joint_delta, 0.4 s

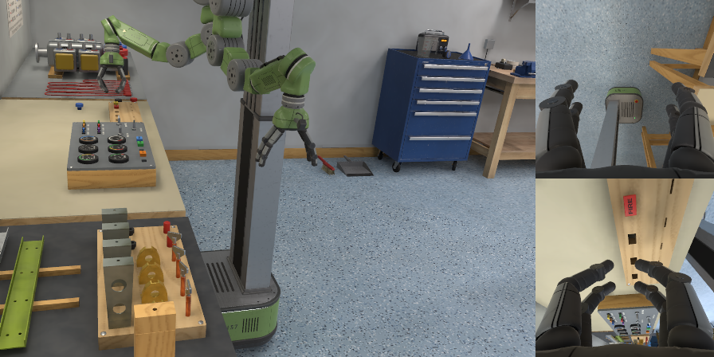R joints 30 -16 61 65 129 159 -86, 432 -318 126, 3 31 -95, -99 10 0, 29, tips 19 -22 147, 18 22 146, -18 22 146, -18 -22 147. L joints 100 -7 69 50 60 -148 139, 4 633 168, 0 0 -100, 100 -3 0, 126, tips 18 74 147, 18 -74 147, -18 -74 147, -18 74 147. Torso joints 822. Base. Camera 486 1888 647, -30 -88 -37, -95 29 9

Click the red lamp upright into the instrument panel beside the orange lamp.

R579557458419534447398501t500500500i500500500m500500500r500500499 L500501499500499501500500 B500500500
